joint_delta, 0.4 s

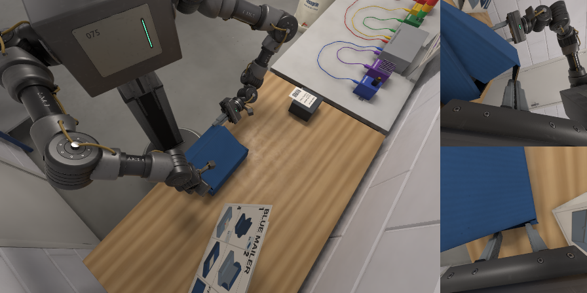R joints 89 -1 -125 77 -45 12 63, 521 6 83, -7 20 -98, 95 32 0, 50. L joints 48 60 -123 108 36 33 -79, 339 188 128, 26 -96 -3, -51 -17 84, 2. Torso joints 879. Base. Camera 776 -47 927, -38 22 -90, 53 85 -2

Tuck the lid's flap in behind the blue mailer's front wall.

R493495495488502500496500 L487473503443529495159498
